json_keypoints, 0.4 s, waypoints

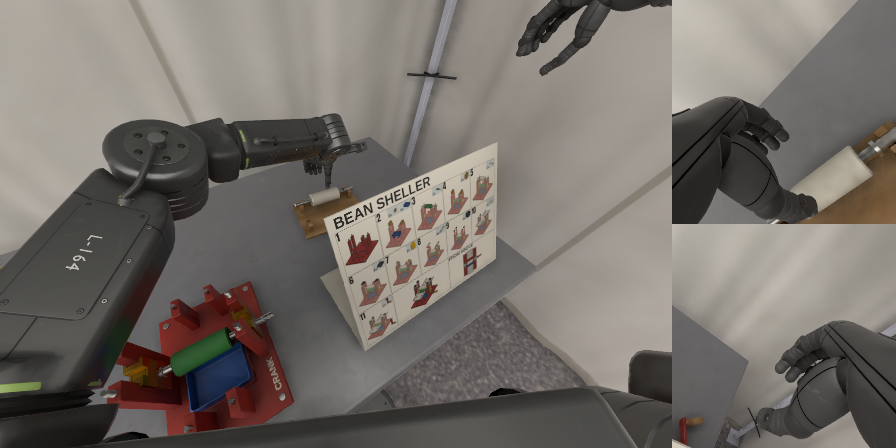R 531 -361 1159, 28 10 -96, 90 33 29, 35, tips 12 15 104, 18 63 105, 3 63 105, -11 64 102, -23 65 92. L 657 -19 848, 0 0 -100, -94 -33 0, 56, tips 13 -5 104, 17 -74 105, 4 -73 105, -10 -74 102, -23 -74 92. Base. Camera 131 -9 1268, 64 -6 -77, -9 -100 0
{"right": {"points": [498.1, -373.3, 1273.6, 506.7, -370.5, 1150.8, 556.0, -352.4, 1166.9], "thumb": [12.4, 15.3, 104.4], "index": [17.6, 63.0, 105.3], "middle": [3.4, 62.8, 105.1], "ring": [-10.6, 63.6, 102.5], "little": [-23.2, 65.2, 91.9]}, "left": {"points": [657.1, -19.6, 968.2, 621.5, -31.8, 848.1, 693.1, -7.0, 848.3], "thumb": [12.7, -5.1, 104.4], "index": [17.5, -73.7, 105.3], "middle": [3.7, -73.3, 105.5], "ring": [-10.3, -74.2, 102.0], "little": [-22.8, -74.5, 91.9]}, "base": [0.0, 0.0, 0.000]}

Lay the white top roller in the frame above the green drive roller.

{"right": {"points": [498.2, -373.1, 1273.5, 506.7, -370.5, 1150.7, 556.2, -352.3, 1166.9], "thumb": [12.0, 15.4, 104.5], "index": [17.7, 62.5, 105.3], "middle": [3.3, 62.9, 105.1], "ring": [-10.5, 64.3, 102.5], "little": [-23.1, 65.4, 91.9]}, "left": {"points": [655.9, -22.1, 897.3, 620.4, -34.4, 777.2, 691.9, -9.5, 777.4], "thumb": [12.8, -5.1, 104.4], "index": [17.4, -73.9, 105.3], "middle": [3.7, -73.5, 105.5], "ring": [-10.2, -74.4, 102.0], "little": [-23.0, -75.6, 91.9]}, "base": [-0.2, 0.1, 0.000]}
